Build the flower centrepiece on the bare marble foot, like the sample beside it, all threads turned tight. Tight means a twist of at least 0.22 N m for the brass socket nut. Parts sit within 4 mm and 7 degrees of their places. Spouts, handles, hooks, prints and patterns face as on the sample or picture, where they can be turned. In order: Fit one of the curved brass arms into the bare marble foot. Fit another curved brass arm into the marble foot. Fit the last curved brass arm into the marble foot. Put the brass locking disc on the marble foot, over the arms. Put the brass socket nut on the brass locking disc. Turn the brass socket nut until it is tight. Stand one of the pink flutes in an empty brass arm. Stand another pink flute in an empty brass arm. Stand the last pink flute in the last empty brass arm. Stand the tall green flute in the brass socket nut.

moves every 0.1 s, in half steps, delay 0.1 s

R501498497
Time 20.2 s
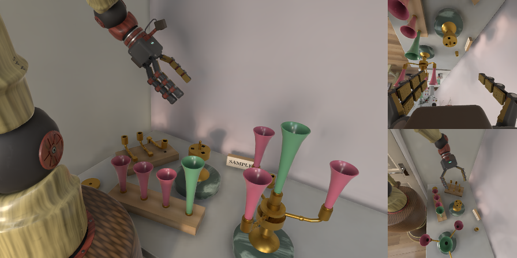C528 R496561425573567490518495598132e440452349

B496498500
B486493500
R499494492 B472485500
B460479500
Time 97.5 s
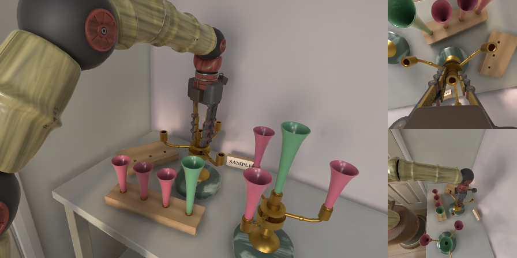C528 R511597423500600500424500564031e462511332

R503496495500574500500
R503496495500604500500
R503496495500614500500
R503496495498616501500
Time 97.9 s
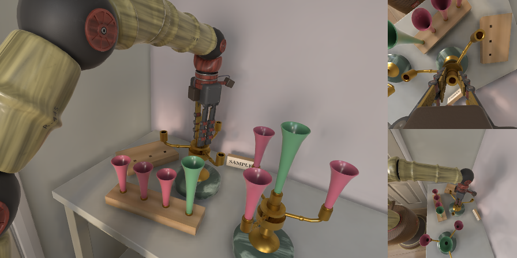C528 R511597423500600501468500595031e462511332

R503496495498616501500
R503496495497616499500
R503496495497616499500
R503496495497614499500
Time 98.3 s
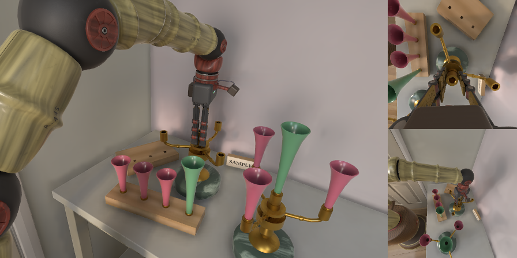C528 R511597423500600500549500587031e462511332

R503496495498614501500
R503496495498616501500
R503496495498616501500
R503496495498616501500
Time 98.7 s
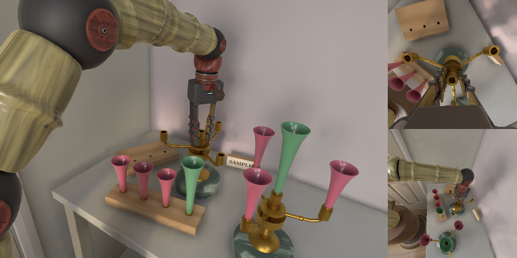C528 R511597423500600500595500532031e462511332

R503496495498616501500
R503496495498616501500
R503496495500614500500
R501496496499614498500
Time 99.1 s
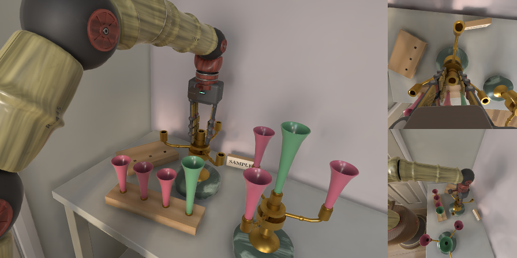C528 R511597423500600499587500451031e462512332

R501496497499616498500
R503496497500616500500
R503496497498614501500
R503496497497614499500
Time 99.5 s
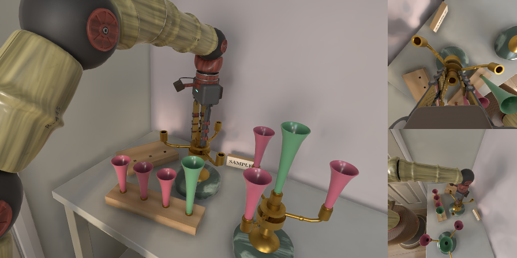C528 R511598423499600500522500402031e462511332

R503496497497614499500
R503496497499614498500
R503496497499614498500
R503496497497614499500
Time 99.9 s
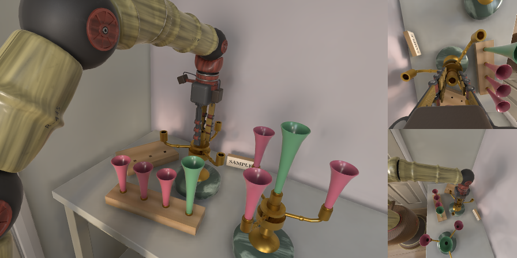C528 R511598423499600501443500418031e462511332

R503496497497614499500
R503496497497614499500
R503496497499614498500
R503496497500586500500
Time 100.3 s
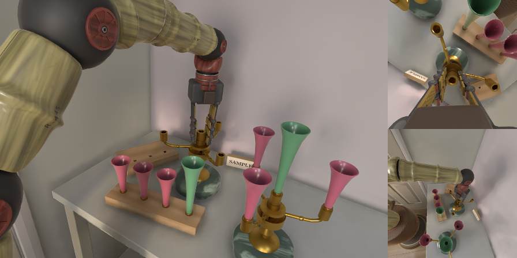C528 R511598423500600500401500487031e462511332

R503496497500540500500
hold
hold
R501496497500500500500
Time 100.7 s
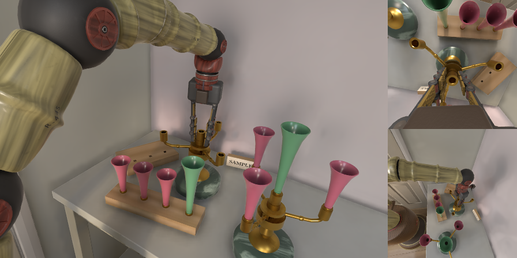C528 R511598423500600500403500526031e462511332

hold
hold
hold
R501496497500500500500
hold
hold
hold
R501496497500500500510
R501496497500500500509
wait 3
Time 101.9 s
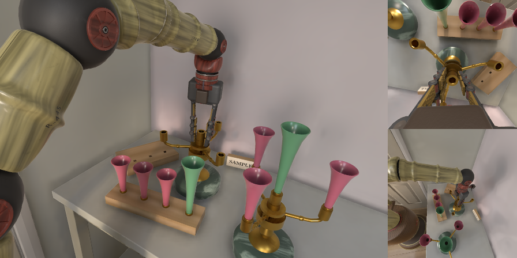C528 R511598423500600500404500526032e462511332

R499498496
R499498496500498500500
R501496496500466500500
R503496497502422499500
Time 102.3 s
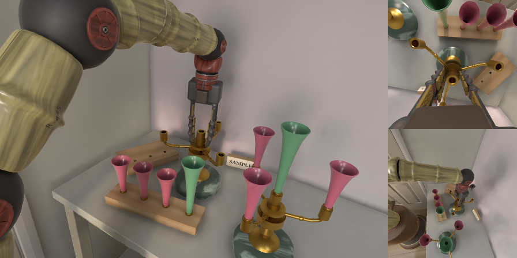C528 R511598423500600500402500517040e462511332

R503496497502394499500
R503498495500386500500
R501498496501386502500
R501498497501386502500
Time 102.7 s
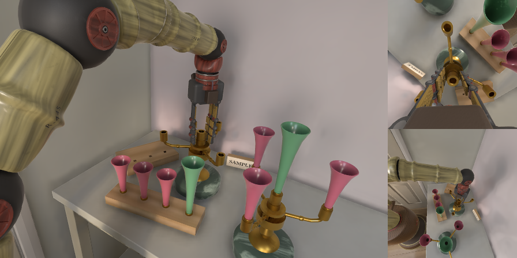C528 R512598423500600500419500441040e462511332

R501496497502386499500
R501496497502386499500
R499496496501386502500
R501496497501386502500
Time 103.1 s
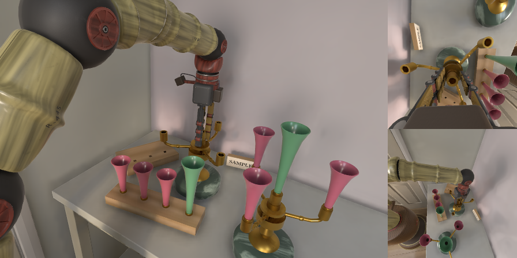C528 R512598423500600500479500402040e462511332

R501496497500386500500
R501496496500386500500
R499496496500386500500
R501496497503386501500
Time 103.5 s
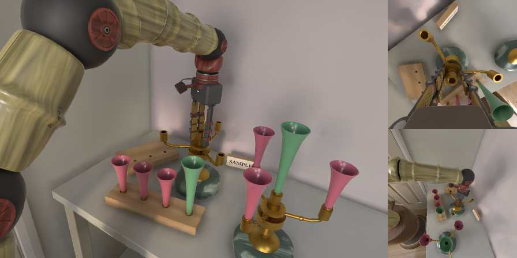C528 R512598423500600499558500419040e462511332

R501496497503386501500
R501498497500386500500
R499498498500386500500
R499496498500386500500
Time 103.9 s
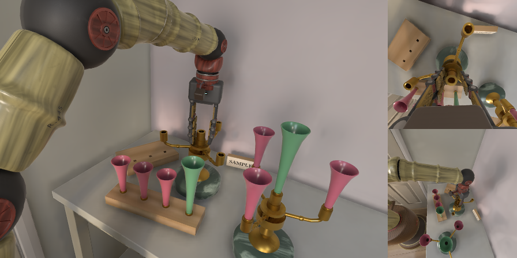C528 R512598423500600499599500489040e462511332

R501496496503386501500
R501496496503386501500
R501496497500388500500
R501496497500386500500
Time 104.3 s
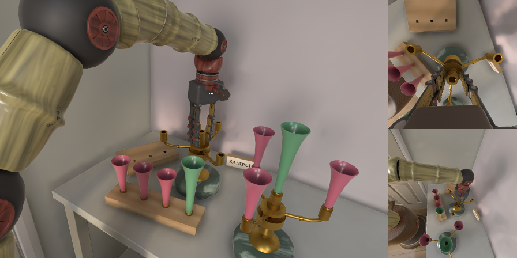C528 R512598423500600500575500566040e462511332

R499498498500386500500
R501498497503386501500
R501496497503386501500
R501496496503386501500
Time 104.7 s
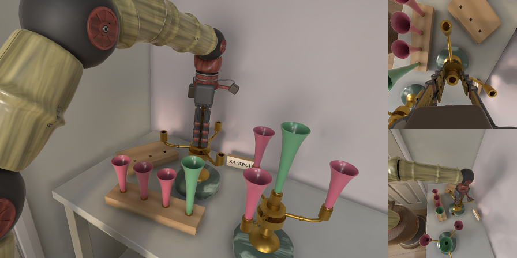C528 R512598423500600500491500600040e462511332

R499496498500386500500
R501496497500388500500
R501496497500420500500
R501496496503464501500
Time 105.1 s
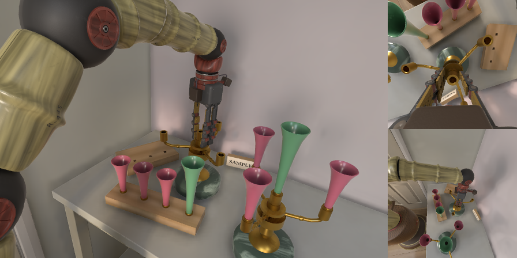C528 R512598423500600500429500571040e462511332

hold
R501498497500500500500
R501498497
R499498498500500500484
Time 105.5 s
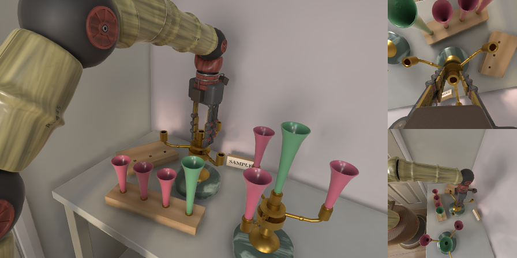C528 R512598423500600500424500565040e462511332

hold
hold
hold
hold
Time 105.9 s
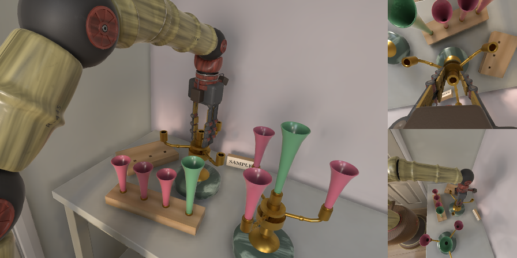C528 R512598423500600500424500565038e462511332

hold
hold
hold
R503496495500502500500
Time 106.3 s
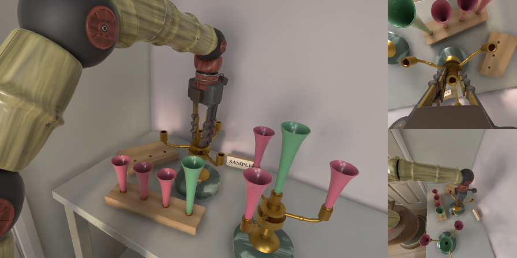C528 R511598423500600500424500565031e462511332

R503496495499534498504
R503496495499578498500
R503496495499606498500
R504496494497614499500
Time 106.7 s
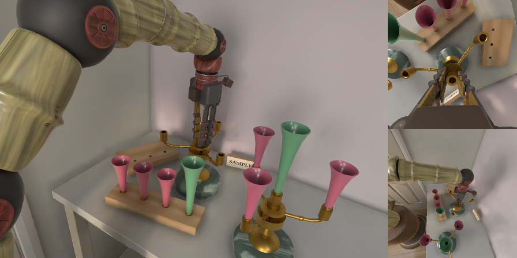C528 R511598423500600501451499587031e462511332

R504496494498616501500
R503496495497616499500
R503496495497616499500
R503496495497614499500
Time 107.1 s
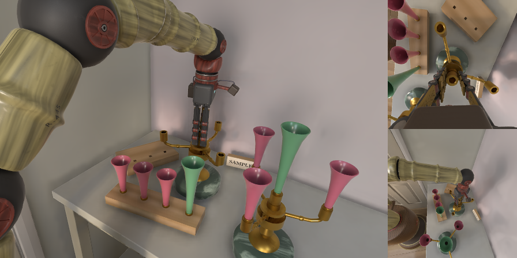C528 R511598423500600500532499595031e462511332

R503496495498614501500
R503496495498616501500
R503496495498616501500
R503496495498616501500
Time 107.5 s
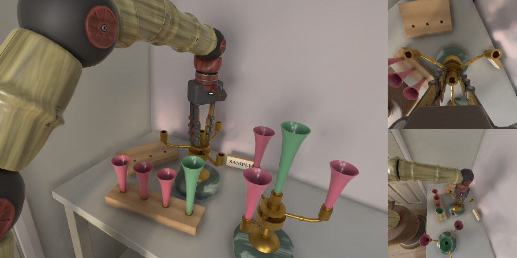C528 R511598423500600500592499540031e462511332

R503496495498616501500
R503496495498616501500
R503496495498616501500
R503496495500616500500
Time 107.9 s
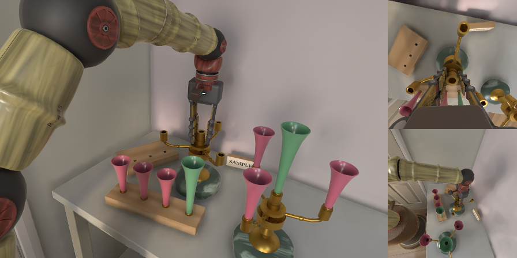C528 R511598423500600500591500459031e462511332

R503496495500614500500
R503496495499614498500
R503496497497616499500
R503496497497616499500
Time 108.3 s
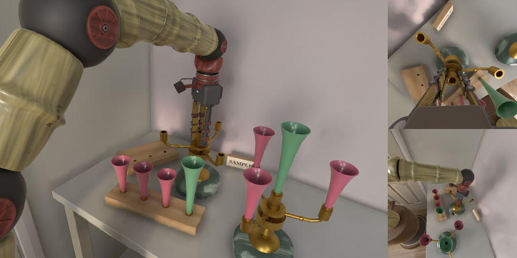C528 R511598423500600500531500405031e462511332

R503496497497616499500
R503496497499616498500
R503498497499616498500
R503498497499614498500
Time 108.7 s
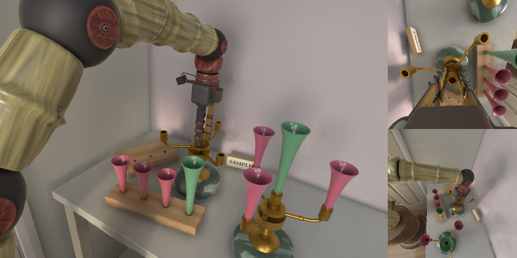C528 R511598423499600500450500413031e462511332

R503498497497614499500
R503498497497616499500
R503498497499616498500
R503498497500614500500
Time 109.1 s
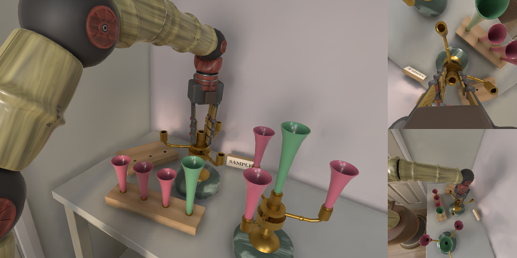C528 R511598423500600500402500479031e462511332

R503498497500582500500
R503498497500538500500
hold
hold
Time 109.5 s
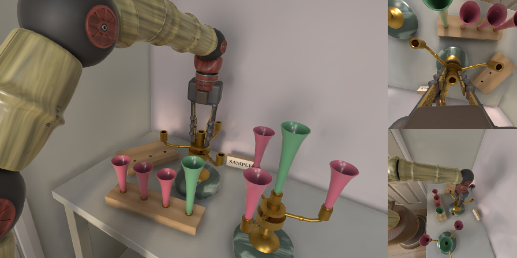C528 R511598423500600501403500526031e462511332

R501496497
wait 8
R501496497500500500510
R501496497500500500509
hold
hold
hold
hold
hold
hold
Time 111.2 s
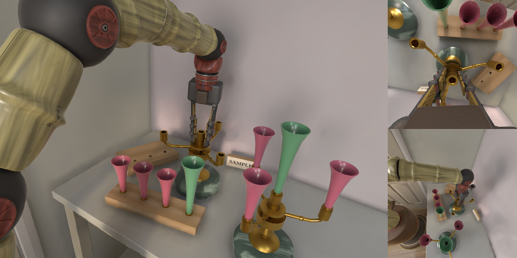C528 R511598423500600500403500526032e462511332

R499498496
R499498496
R501498496500484500500
R503496497500440500500
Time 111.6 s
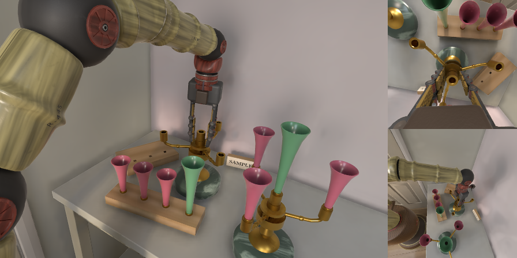C528 R511598423500600500403500525040e462511332

R503496497500404500500
R503498497502388499500
R501498496503386501500
R501496496501386502500
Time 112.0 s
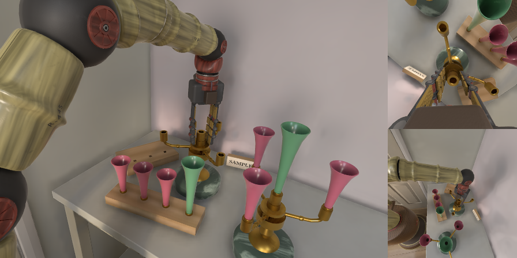C528 R512598423500600500414500448040e462511332

R501496497500386500500
R501498497500386500500
R499498498501386502500
R499496498503386501500
